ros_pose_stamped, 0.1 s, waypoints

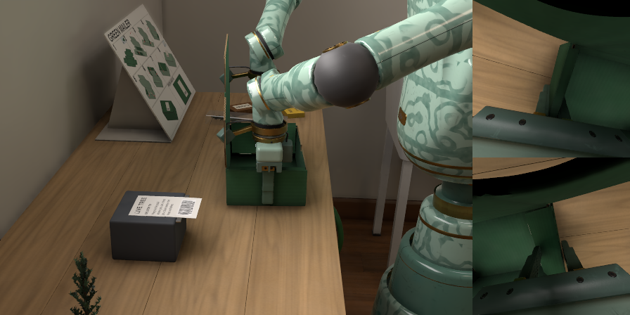R 432 -122 858, 0 0 -100, 1 -100 0, 40. L 429 117 823, 0 1 -100, 0 -100 -1, 9. Base. Camera 483 1293 1391, 1 -92 -38, -100 -1 0
right_pose: {position: {x: 0.4317, y: -0.1218, z: 0.8577}, orientation: {x: -1.000, y: -0.007, z: 0.001, w: 0.001}}
right_gripper: {position: 0.0401}
left_pose: {position: {x: 0.4291, y: 0.1173, z: 0.8228}, orientation: {x: -1.000, y: 0.002, z: 0.000, w: 0.003}}
left_gripper: {position: 0.0086}
base: {forward: 0.0000, left: 0.0000, turn_left: 0.000}

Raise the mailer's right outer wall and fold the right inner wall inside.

right_pose: {position: {x: 0.4317, y: -0.1226, z: 0.8318}, orientation: {x: -1.000, y: -0.008, z: 0.000, w: 0.012}}
right_gripper: {position: 0.0385}
left_pose: {position: {x: 0.4293, y: 0.1171, z: 0.8234}, orientation: {x: -1.000, y: 0.003, z: 0.001, w: -0.002}}
left_gripper: {position: 0.0054}
base: {forward: 0.0001, left: 0.0000, turn_left: 0.000}
